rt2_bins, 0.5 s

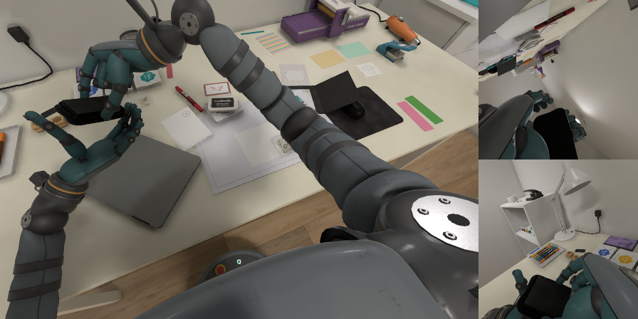R 456 108 243, -36 70 -62, 87 49 4, 34, tips 16 13 125, 15 78 126, 7 45 62, -10 43 56, -22 42 51. L 460 127 233, 40 -35 85, -33 81 49, 96, tips 15 28 114, 21 -120 115, 4 -121 117, -12 -121 113, -29 -117 92. Camera 116 -24 497, 46 -19 -87, -38 -92 0

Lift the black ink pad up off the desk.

0 124 139 106 129 128 128 206 128 126 128 128 128 128 128 128 128 128 128 128 128 128 128 128 128 128 128 128 128 0 128 126 129 129 128 128 128 128 128 128 128 128 128 128 128
